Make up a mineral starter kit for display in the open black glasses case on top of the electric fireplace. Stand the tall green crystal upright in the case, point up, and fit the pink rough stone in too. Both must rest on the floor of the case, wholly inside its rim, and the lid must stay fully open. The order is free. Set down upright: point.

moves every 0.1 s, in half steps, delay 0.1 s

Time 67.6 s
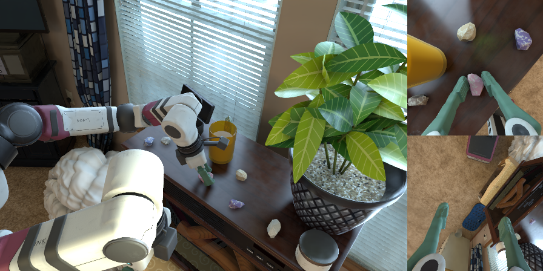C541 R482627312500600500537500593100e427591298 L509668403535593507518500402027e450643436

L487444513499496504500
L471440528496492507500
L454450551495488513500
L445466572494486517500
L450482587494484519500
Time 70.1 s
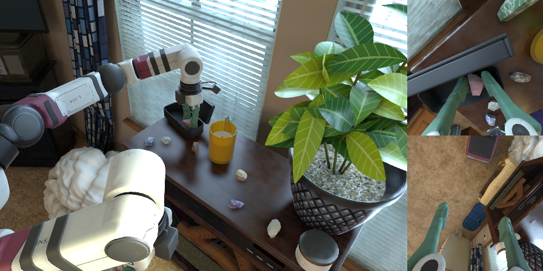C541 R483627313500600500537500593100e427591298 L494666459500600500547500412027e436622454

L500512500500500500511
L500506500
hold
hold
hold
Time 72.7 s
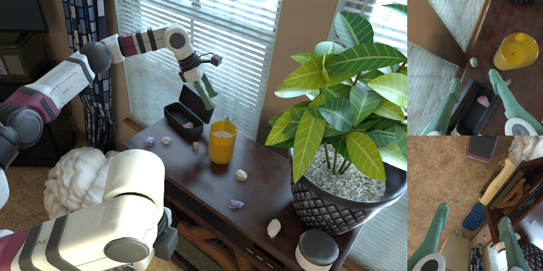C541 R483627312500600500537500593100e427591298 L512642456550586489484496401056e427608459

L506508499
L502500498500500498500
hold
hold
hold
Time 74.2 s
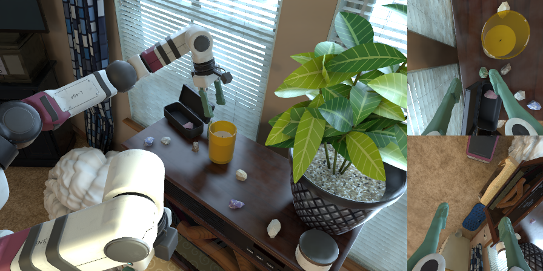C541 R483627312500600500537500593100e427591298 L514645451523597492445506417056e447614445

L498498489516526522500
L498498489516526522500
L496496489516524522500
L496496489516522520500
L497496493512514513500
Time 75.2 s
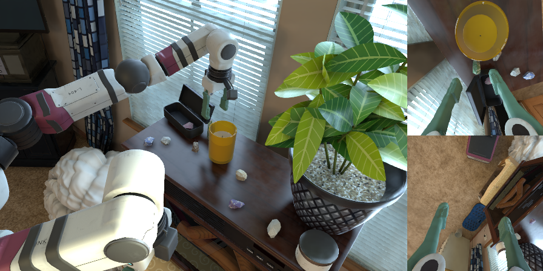C541 R482627313500600500537500593100e427591298 L513644447496600507422501438056e458604429

L498520502500500500494
L495540503500500502500
L495548503
L495544503
L495536503
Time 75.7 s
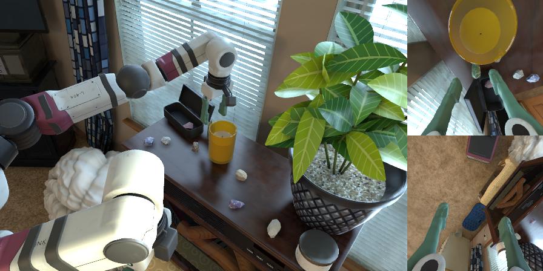C541 R483627312500600500537500593100e427591298 L512651447495600507422501438056e458610432

L495528503
L496520501
L496514499
L498508500
hold
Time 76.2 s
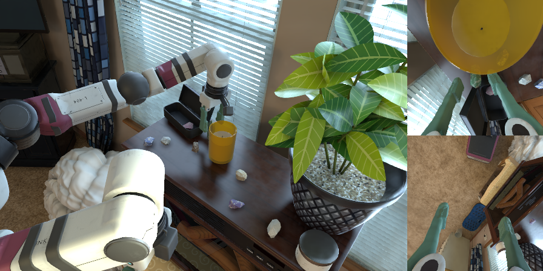C541 R482627312500600500537500593100e427591298 L511658448495600507422501438050e456617434

hold
L500500500500500502460
L500500500500500502460
L500498498500500500460
hold
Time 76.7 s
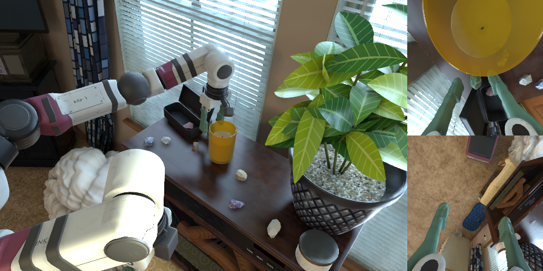C541 R483627313500600500537500593100e427591298 L512659448494600507422500438050e457616434

hold
hold
L500500500500500500460
L500500500500500500460
L498500500500500500467
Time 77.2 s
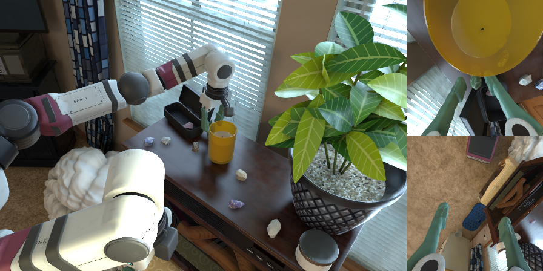C541 R483627313500600500537500593100e427591298 L512659448494600507422500438029e457616434

hold
hold
hold
hold
hold
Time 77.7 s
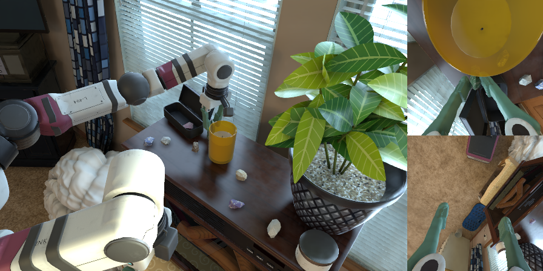C541 R483627312500600500537500593100e427591298 L511659448494600507422500438020e457617434

hold
hold
L500478500
L498460500
L493456496496498501500
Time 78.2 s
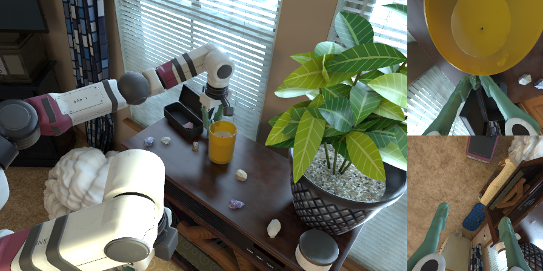C541 R483627313500600500537500593100e427591298 L512657448494600507422500438019e457615434

L489462495494498501500
L493476496496500491500
L496488499498500479500
L484486497497500477500
L467476491498500479500
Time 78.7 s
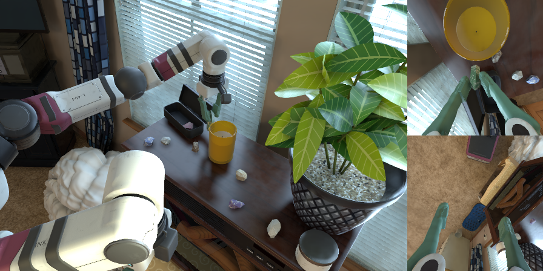C541 R483627312500600500537500593100e427591298 L510649447502600504422504437019e454615438

L441472489
L423474497498498502500
L428480531500496510500
L442490567503494515500
L457500583503494515500
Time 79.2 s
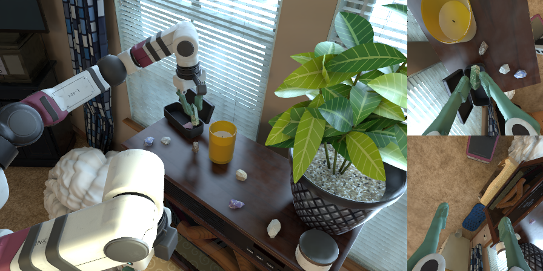C541 R482627312500600500537500593100e427591298 L495643449508600505424510436019e438613453

L465506582503496515500
L468510571503498515500
L465512556501498513500
L465512539502498509500
L470510524501498504500
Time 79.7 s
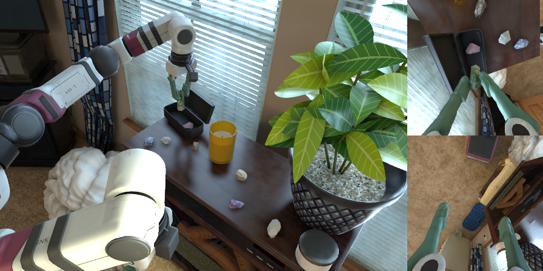C541 R483627313500600500537500593100e427591298 L485645469495600506425500434019e432609456

L481506510
hold
hold
L502500500
L500502500
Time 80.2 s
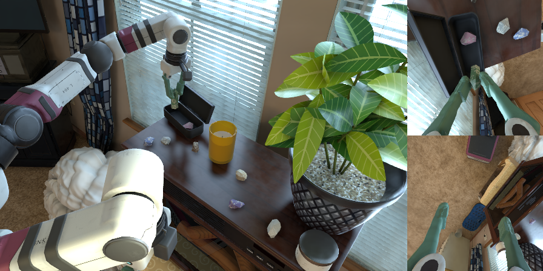C541 R482627313500600500537500593100e427591298 L481646472493600506426499433019e429606458

L498516500
L498532500500500498500
L498536500
L500532500500500498500
L500526500
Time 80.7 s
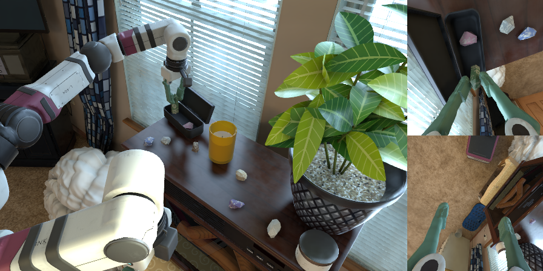C541 R482627313500600500537500593100e427591298 L481653472494600506426500433019e427608459

L500520498
L500514498
L500510500500500500519
L498506500
hold
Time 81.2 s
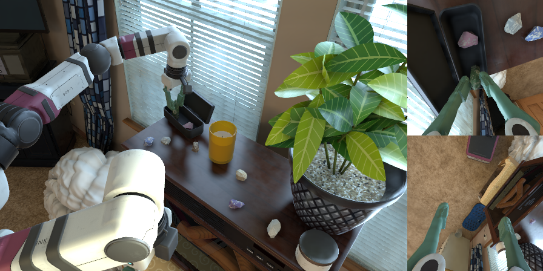C541 R483627313500600500537500593100e427591298 L481658472494600507426500433019e426609459

hold
hold
hold
hold
hold
L500482500
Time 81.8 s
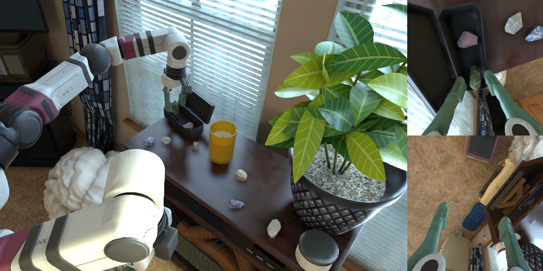C541 R483627313500600500537500593100e427591298 L481658472494600507426500433038e426609459

L500462500
L500446498
L500440498498500502500
L503448497488500497500
L506460493479500491532
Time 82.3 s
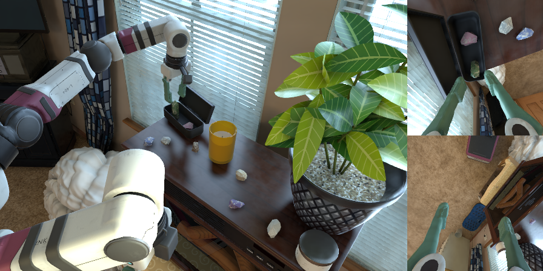C541 R482627312500600500537500593100e427591298 L481647472494600506426499433038e428606458

L508468493476500489500
L510472494476498487500
L507484495486498491500
L503494497
hold
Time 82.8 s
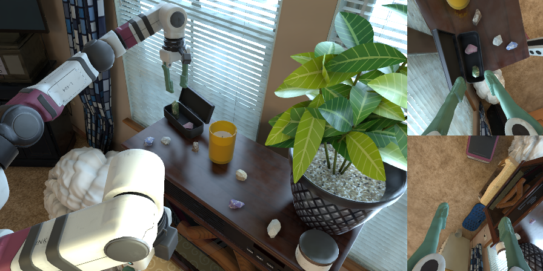C541 R482627313500600500537500593100e427591298 L483639470503599486426493433045e430605457

hold
hold
hold
hold
hold
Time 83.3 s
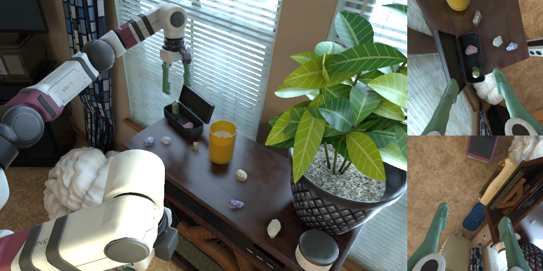C541 R483627313500600500537500593100e427591298 L484639470503599487426494433070e430605457

hold
hold
hold
hold
hold
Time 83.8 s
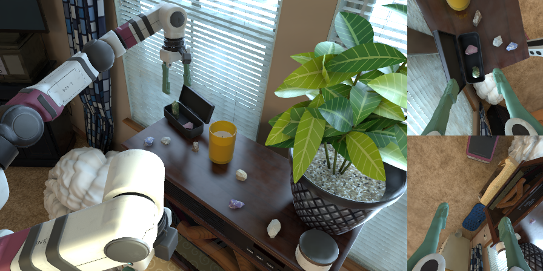C541 R483627312500600500537500593100e427591298 L484639470503599487426494433070e430605457

hold
hold
hold
hold
hold
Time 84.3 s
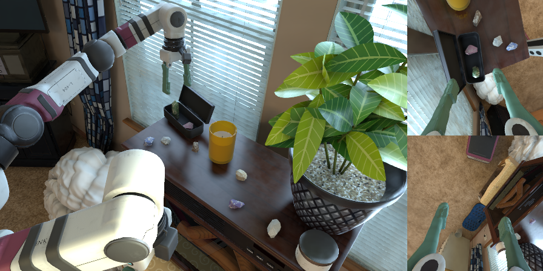C541 R483627312500600500537500593100e427591298 L484639470503599487426494433070e430605457

done
